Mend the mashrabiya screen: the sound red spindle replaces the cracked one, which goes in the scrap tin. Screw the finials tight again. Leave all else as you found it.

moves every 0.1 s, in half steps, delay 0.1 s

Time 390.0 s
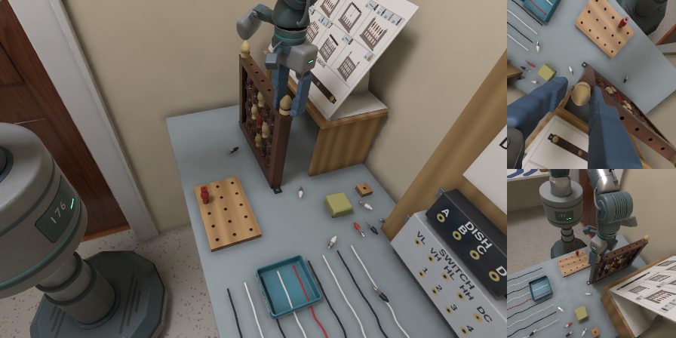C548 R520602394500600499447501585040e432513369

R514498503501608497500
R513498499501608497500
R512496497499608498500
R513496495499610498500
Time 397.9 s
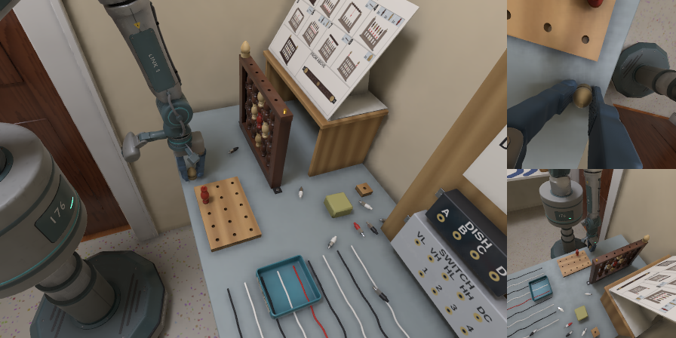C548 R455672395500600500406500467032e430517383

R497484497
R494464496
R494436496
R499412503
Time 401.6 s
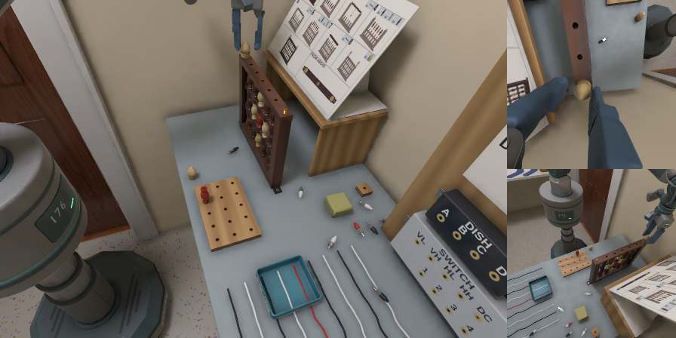C548 R493601459500600499400500505040e420519400

R503512497
hold
R501500497500500500500
hold
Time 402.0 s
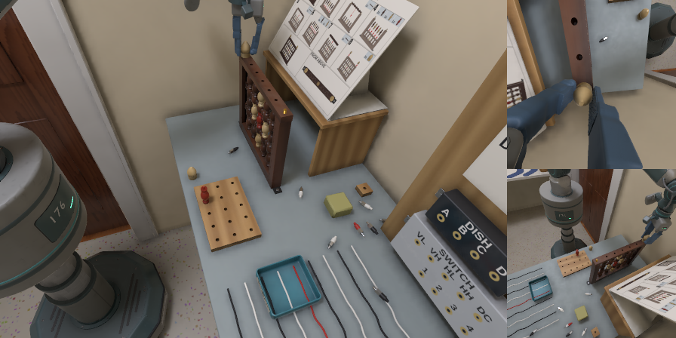C548 R493603459500600500400500504026e421520400

hold
R500500496500496500500
R500500494500474500500
R501500491500448500500
R504500488500420500500
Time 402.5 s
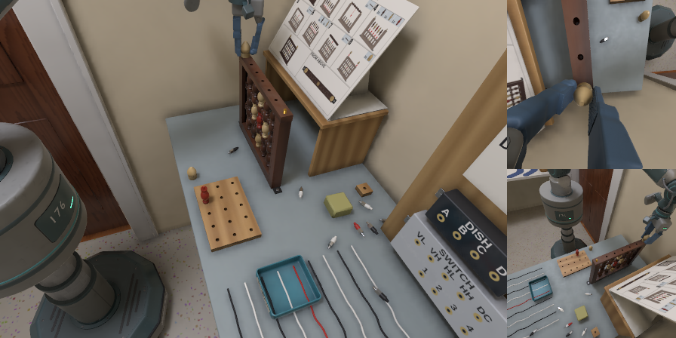C548 R493603459500600500400500492026e421519400

R505498485500400500500
R509498485500390500500
R512498486500390500500
R513498490500390500500
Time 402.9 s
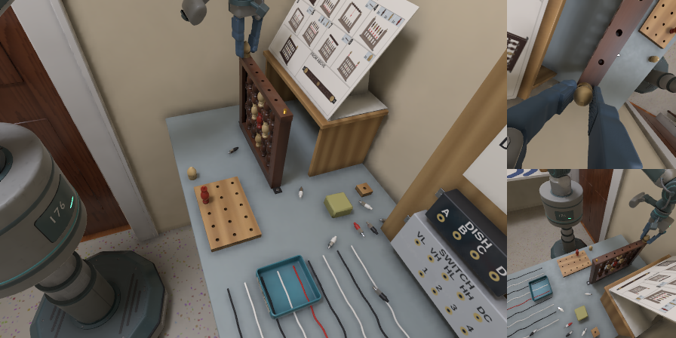C548 R494603457500600500430500428026e421519399

R516498491500390500500
R517498495500390500500
R516498498499392498500
R515498500499410498500
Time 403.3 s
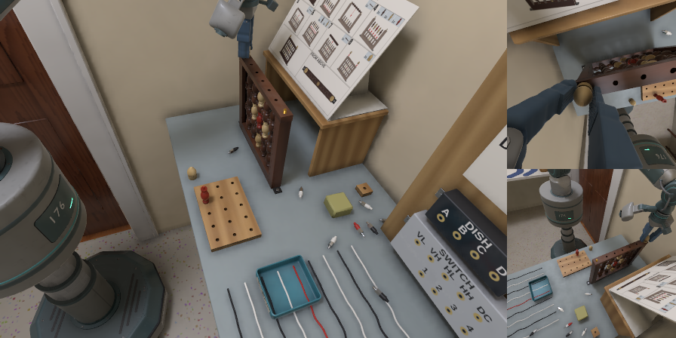C548 R496603455499600500503500400026e423521399

R513498501501432497500
R509500501501462497500
hold
hold
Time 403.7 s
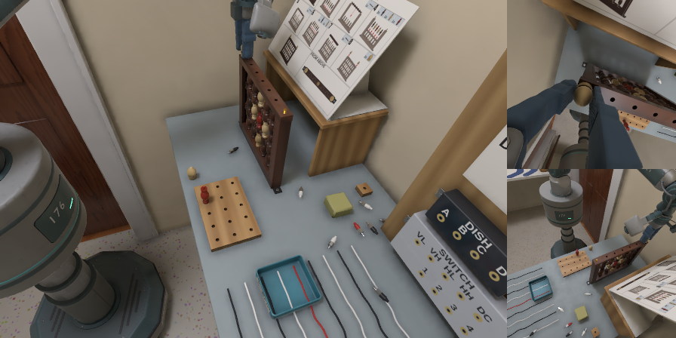C548 R498603455499600500544500410026e424523399

hold
R504498500499502498514
hold
hold
hold
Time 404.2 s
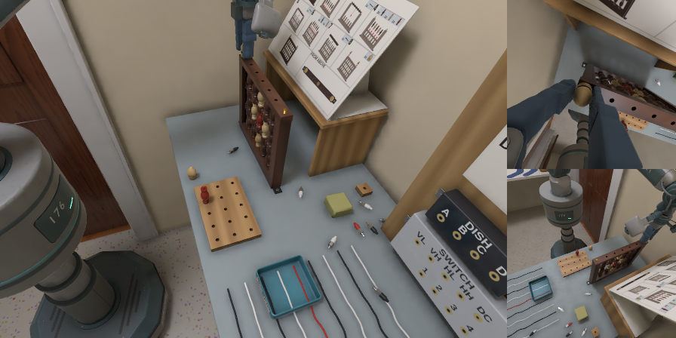C548 R499603456500600500543500410041e424523399

hold
hold
R494494496502512499500
R492496492500536500500
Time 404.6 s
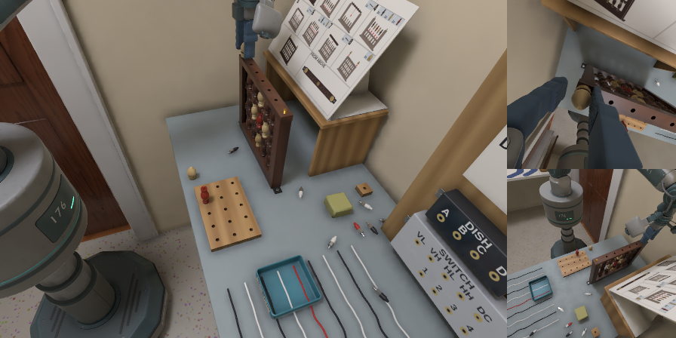C548 R499603456500600500542500409040e424522399

R489496489499566498500
R485498491499590498500
R481496497500604500500
R481496501500610500500
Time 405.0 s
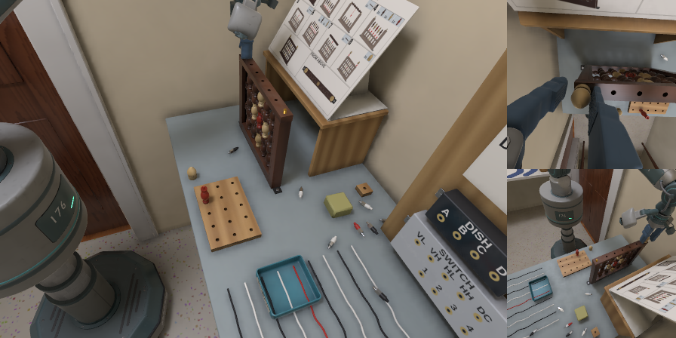C548 R497603455501600500492500400040e422519398

R483498505500610500500
R483498507500610500500
R486496508500610500500
R489496511500610500500
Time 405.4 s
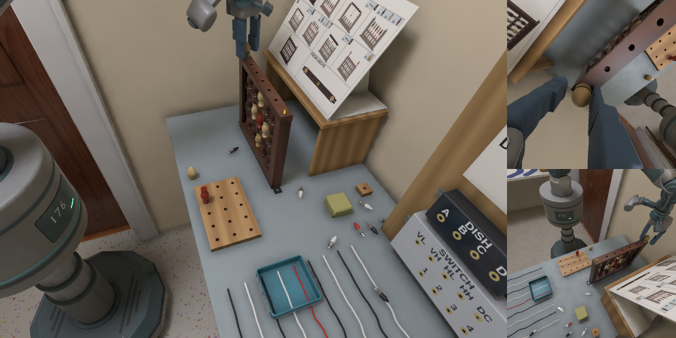C548 R494603456500600500422500437040e420518399

R494496511500598500500
R499498509500580500500
R504498505502552499460
R502498499502524499500
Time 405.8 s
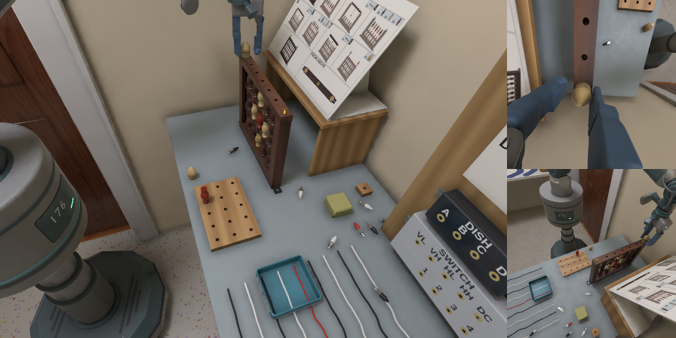C548 R493603459500600499400500498040e421520400

hold
hold
hold
hold
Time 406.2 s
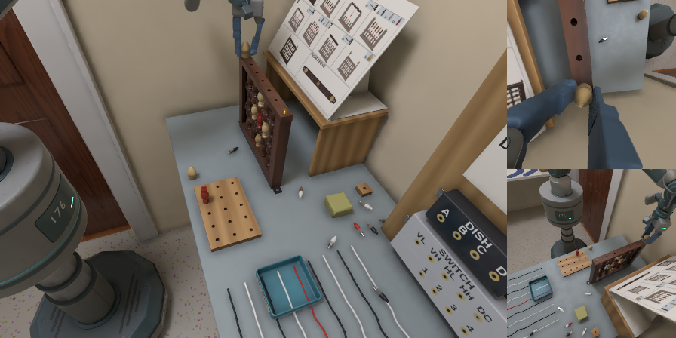C548 R493603459500600500400500504026e421520400

R498496496500484500500
R500496494500462500500
R501496491500434500500
R504496488500408500500
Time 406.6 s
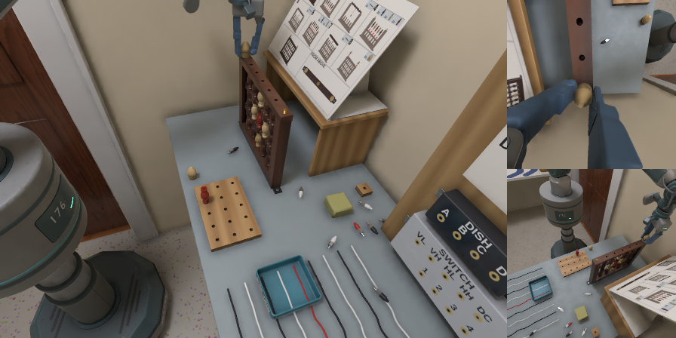C548 R493603459500600500400500492026e421519400

R505496487501392502500
R508496488501388502500
R511496489500388500500
R511496491500388500500
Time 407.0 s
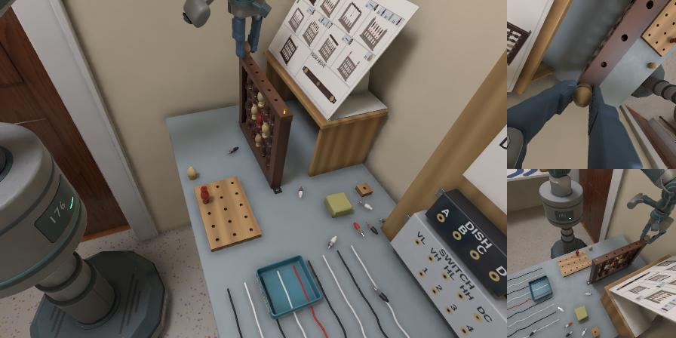C548 R494603456500600500430500429026e421519399

R515496494500390500500
R514496496500390500500
R514496498501400497500
R512496502501418497500
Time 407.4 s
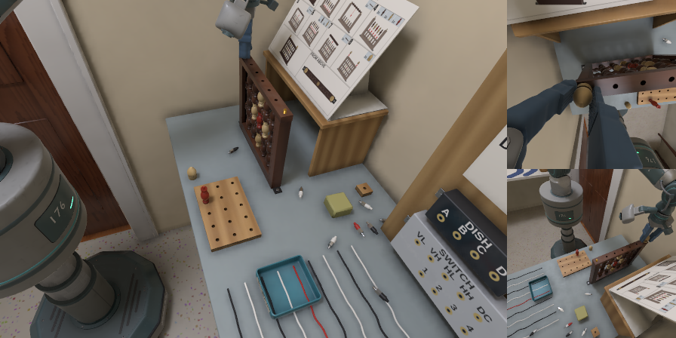C548 R497603455499600500512500401026e423521399

R509496501501446497500
R504496500501474497500
hold
hold
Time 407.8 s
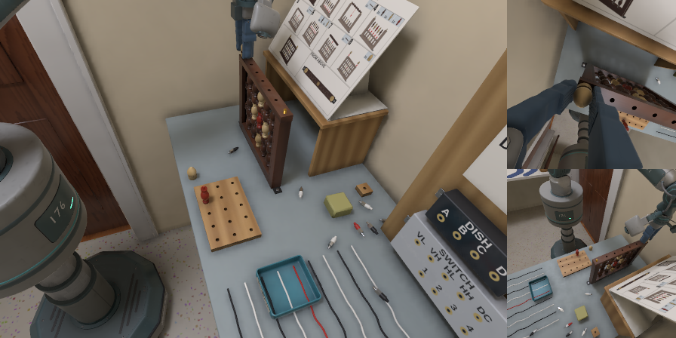C548 R498603456500600499543500410026e424522399

R502496499502500499514
hold
hold
hold
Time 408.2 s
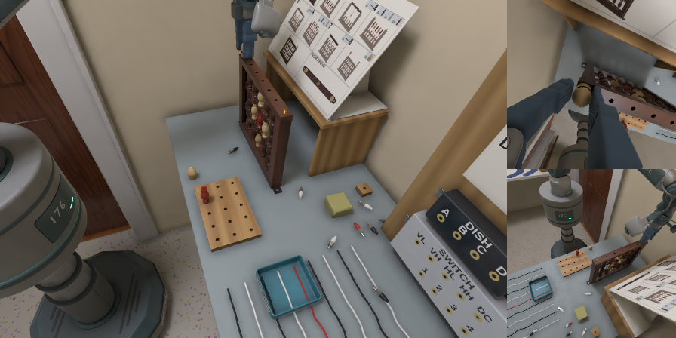C548 R499603456500600500543500410040e424522399

R497498497499504498500
R493496494499524498500
R491496489500550500500
R487496490500578500500
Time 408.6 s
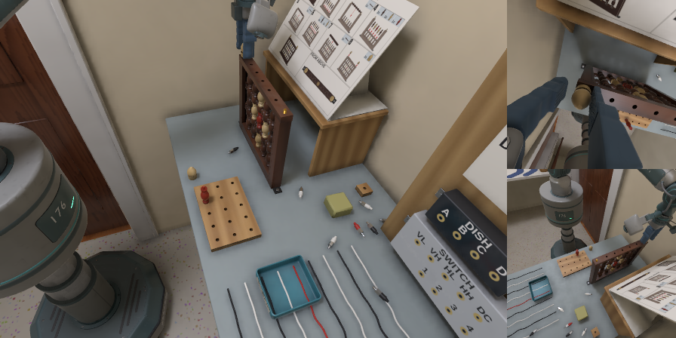C548 R498603455500600500526500403040e423521398

R484496494500598500500
R480496500500608500500
R482496503499610498500
R483498505499610498500
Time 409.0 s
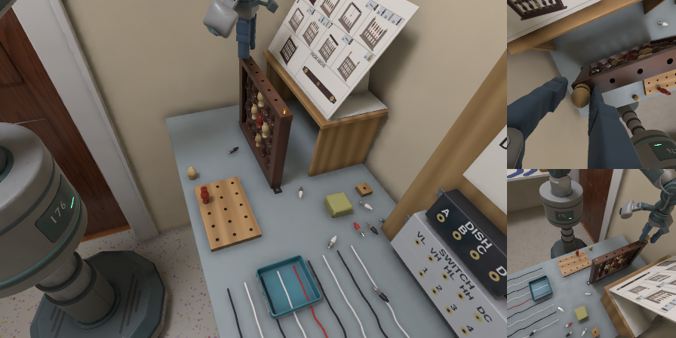C548 R495603455500600500453500412040e421518398

R484496509500610500500
R487496510500610500500
R492496512500606500500
R498498510502590499500
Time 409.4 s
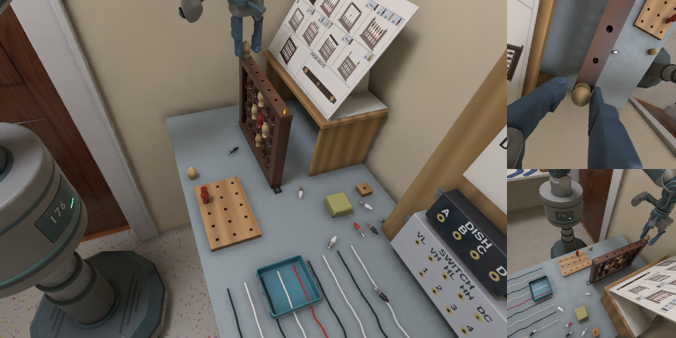C548 R493603458500600499404500472040e420518400

R503498507502568499460
R501498502502536499500
R500496500502512499500
hold
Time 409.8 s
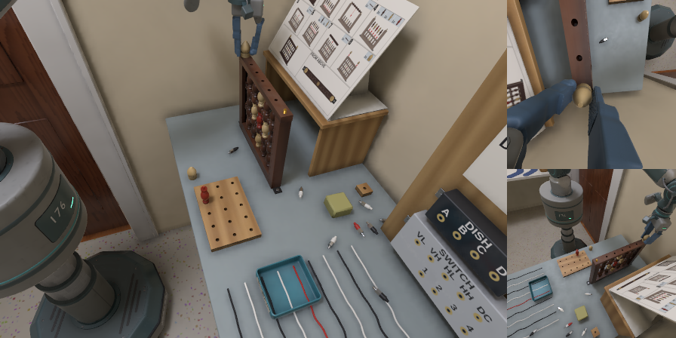C548 R493603459500600500400500504026e421519400

R499496498500494500500
R498496494500474500500
R499496492500450500500
R502496488501420502500
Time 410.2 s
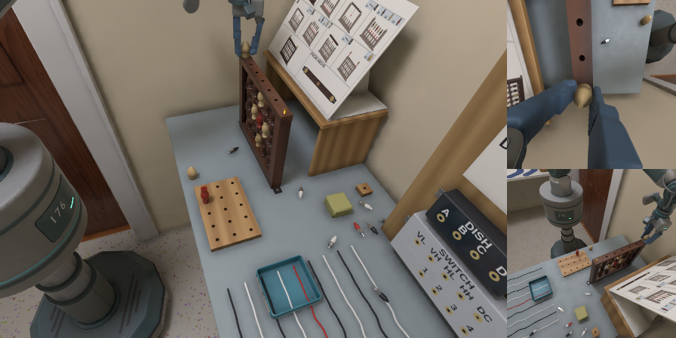C548 R493603458500600500401500486026e421519400

R504496488501400502500
R505496487501392502500
R508496488500390500500
R511496489500388500500
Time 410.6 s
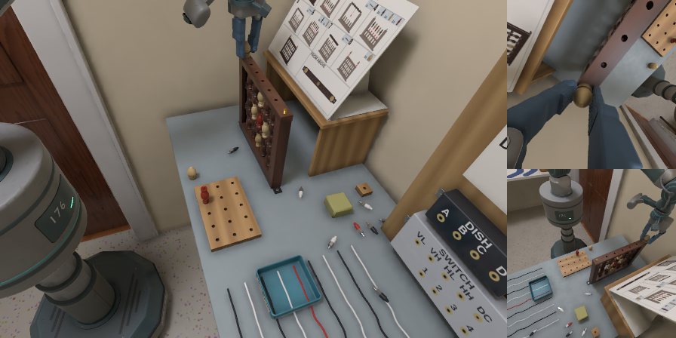C548 R495603456500600501438500422026e421518398

R511496491500388500500
R513496495499390498500
R512496497499394498500
R511496500499410498500
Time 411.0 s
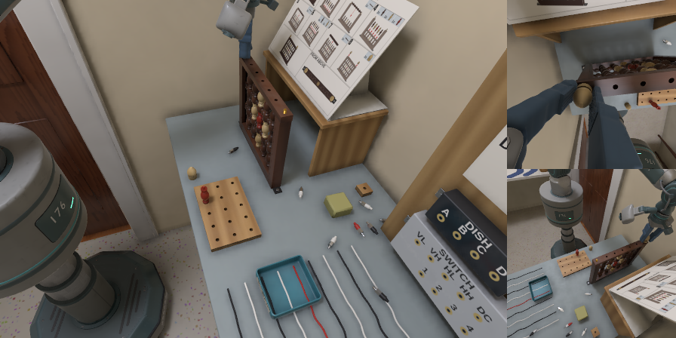C548 R497603455499600500512500401026e423521398

R509496501499432498500
R504496500499462498500
hold
R501496497
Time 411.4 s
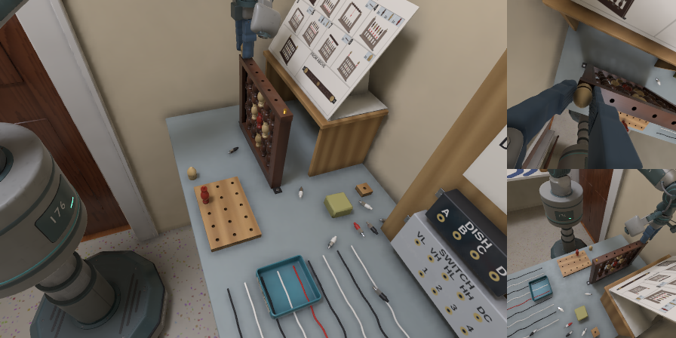C548 R498603456500600500543500410026e424522399

hold
R501496497500500500514
hold
hold
hold
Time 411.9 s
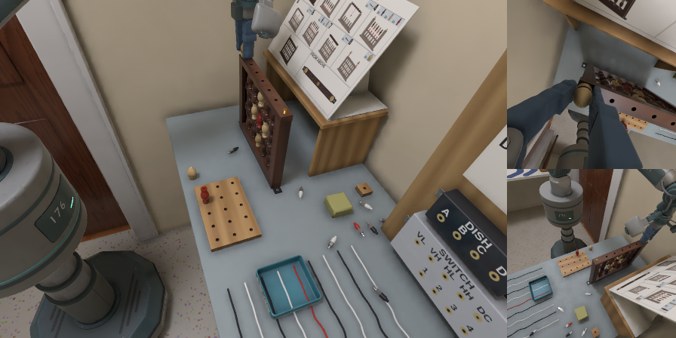C548 R499603456500600500543500410039e424522399

hold
hold
R494496496499504498500
R495496493499524498500
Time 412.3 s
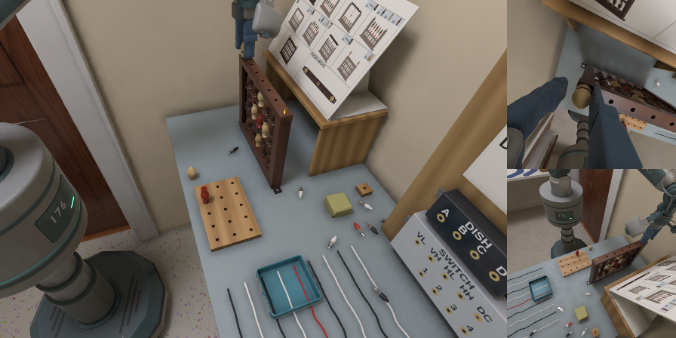C548 R499603456500600500542500409040e424522399

R492496490500550500500
R487496490502580499500
R484496494502600499500
R480496500500608500500
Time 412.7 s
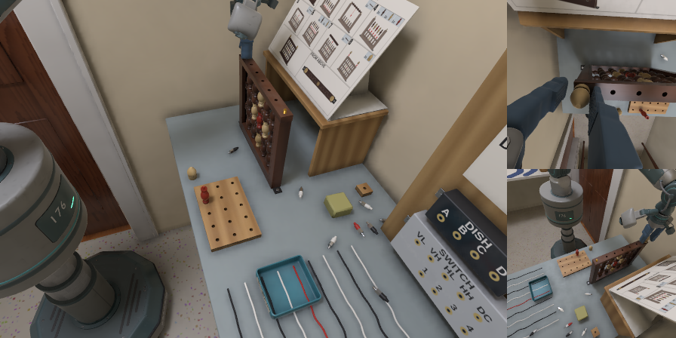C548 R497603454501600500491500400040e422519398

R482498503498610501500
R483498507500610500500
R484496509500610500500
R487496510500610500500
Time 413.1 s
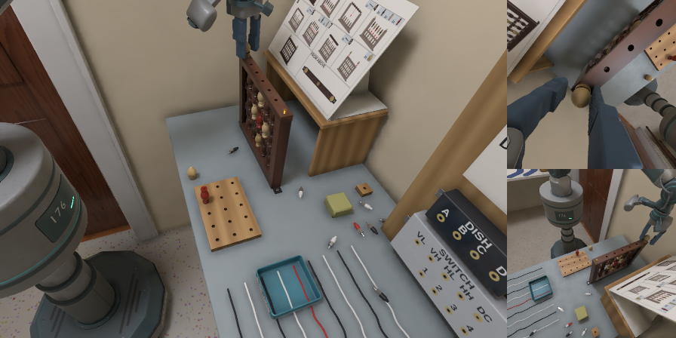C548 R494603456500600500422500437040e420517398

R491496510500606500500
R498498510500588500500
R503498507502566499460
R503498503502538499500
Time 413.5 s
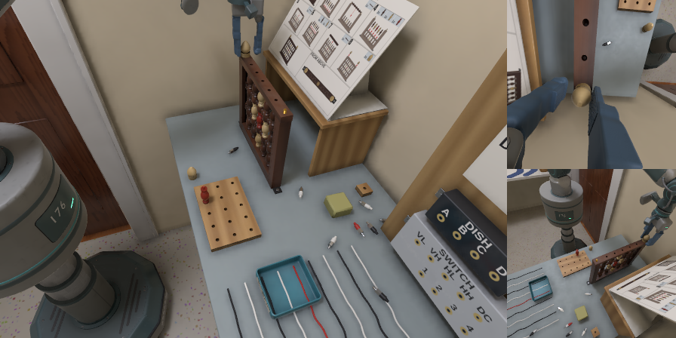C548 R493603459500600499400500498040e421519400

hold
hold
hold
hold
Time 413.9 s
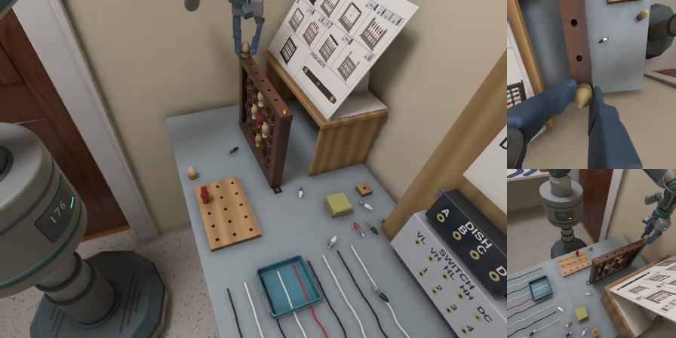C548 R493603459500600500400500504026e421520400

R499496498500494500500
R500496496500474500500
R499496492500448500500
R502496488500420500500
R503496486501400502500
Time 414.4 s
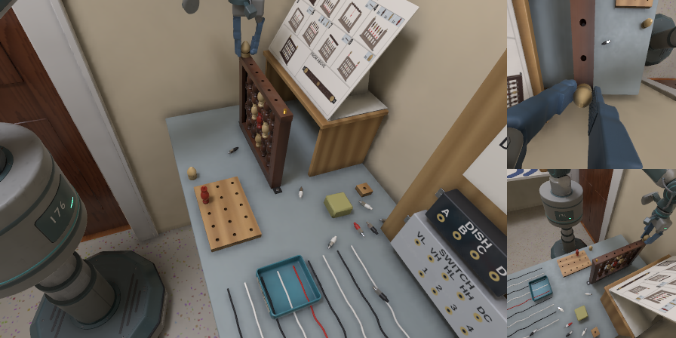C548 R494603458500600500402500479026e421519399

R505496487501390502500
R508496488500388500500
R511496489500388500500
R511496491500388500500
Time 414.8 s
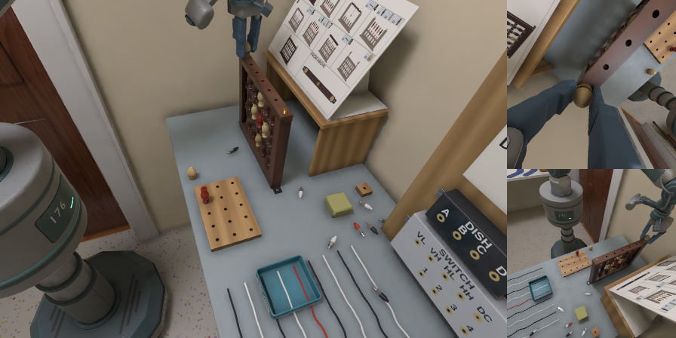C548 R495603456500600500445500416026e422519398

R513496495500388500500
R514496496499390498500
R511496500501408497500
R508496499501430497500
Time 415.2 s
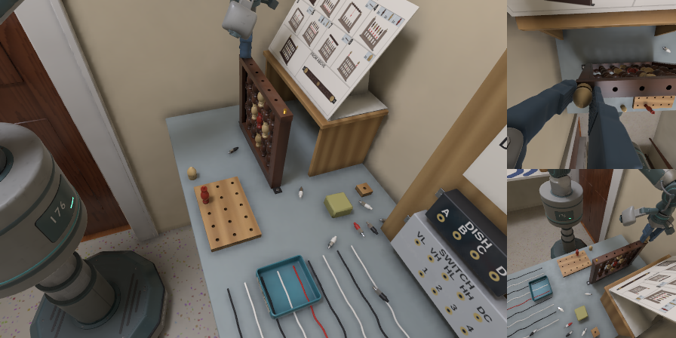C548 R497603455499600500512500401026e423521399

R504496500501460497500
hold
R501496497
hold
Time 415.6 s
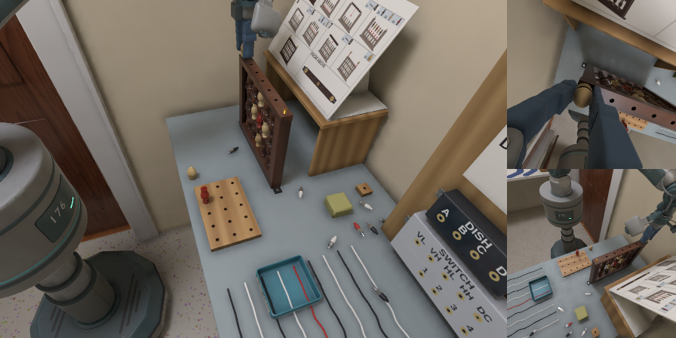C548 R498603456500600500543500410026e424522399

R501496497500500500514
hold
hold
hold
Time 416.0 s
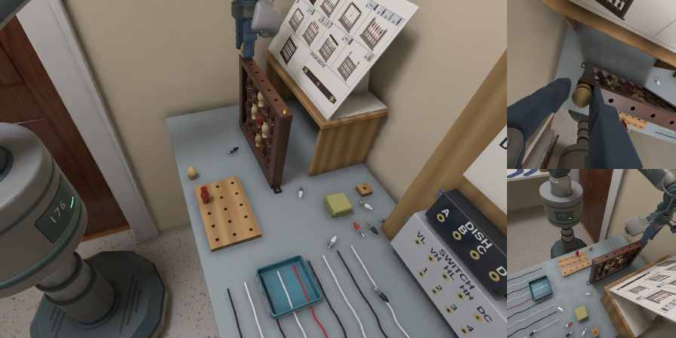C548 R499603456499600500543500410040e424523399

R497496497501502497500
R494496492501524497500
R491496489500550500500
R487498490500578500500
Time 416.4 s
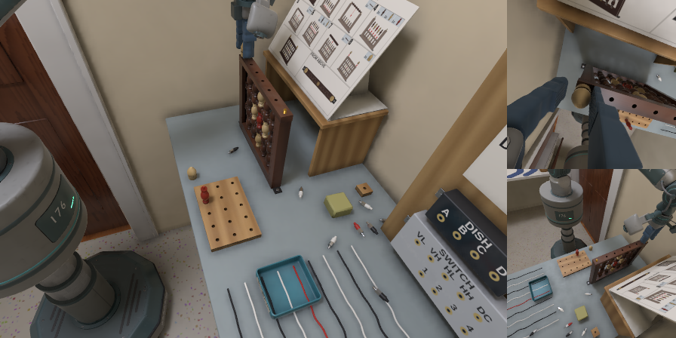C548 R498603455500600500526500403040e423521398

R483496496500598500500
R480496500500608500500
R482496503500610500500
R483498505500610500500
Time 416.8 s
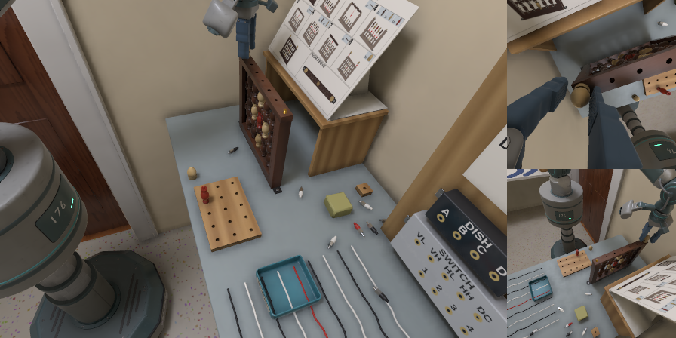C548 R495603455500600500462500407040e422518398

R484496509500610500500
R487496510500610500500
R492496512500606500500
R498498510500590500500
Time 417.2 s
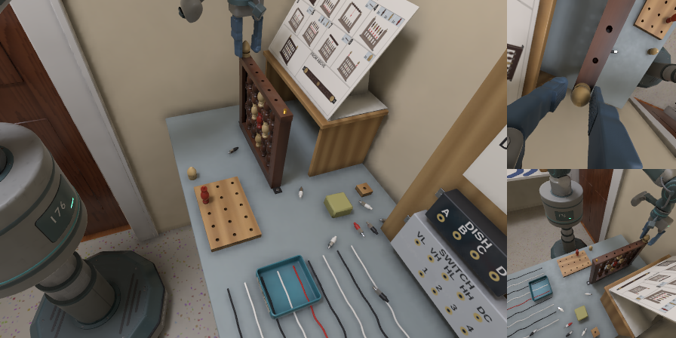C548 R493603458500600500404500472040e420518399

R503498507500568500460
R503498503502536499500
R500498500502512499500
R501496497
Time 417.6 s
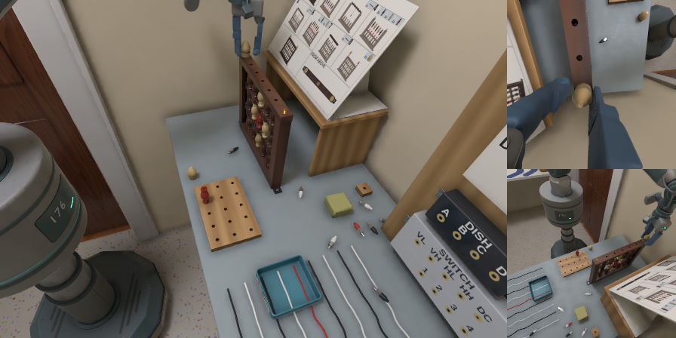C548 R493603459500600500400500504027e421519400

hold
hold
R498496496500494500500
R500496494500474500500
R501496491500450500500
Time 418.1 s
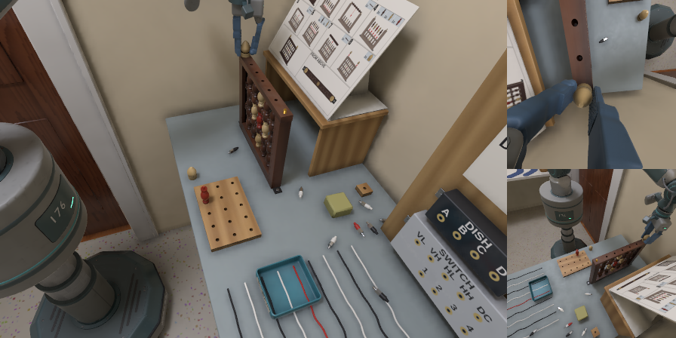C548 R493603459500600500400500501026e421519400

R502496488500420500500
R503496486500400500500
R507496486501390502500
R508496488501388502500
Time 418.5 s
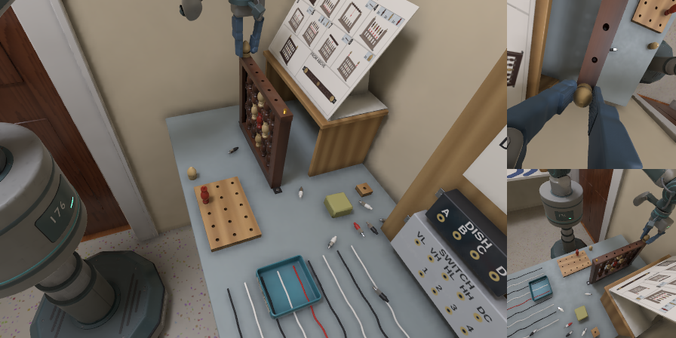C548 R494603457500600500417500444026e421518399

R511496489500388500500
R511496491499390498500
R513496495499390498500
R514496496500392500500
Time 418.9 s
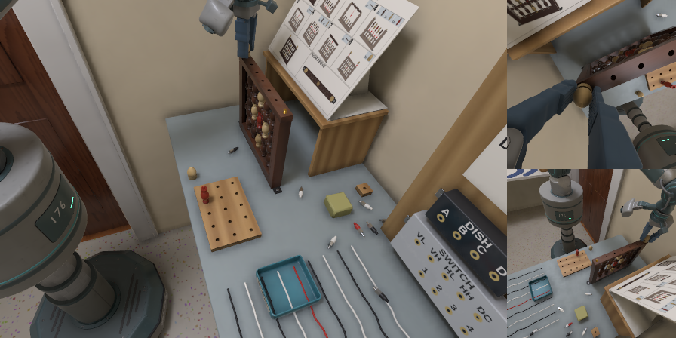C548 R496603455500600500483500401026e422520398

R513496499500408500500
R508496499501432497500
R506496500501462497500
hold
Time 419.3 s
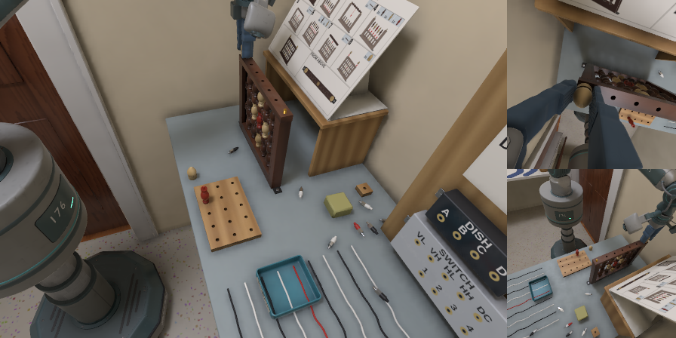C548 R498603456500600500541500409026e424522399

hold
R501496497
R501496497502500499514
hold
hold
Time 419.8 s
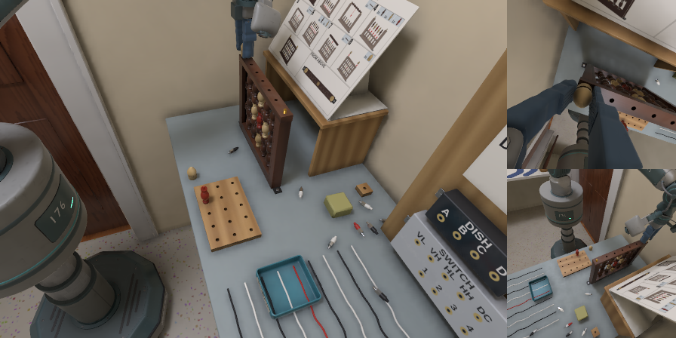C548 R498603456500600500543500410026e424522399

R499498498500500500500
R497498497500504500500
R495496493499524498500
R491494489499550498500
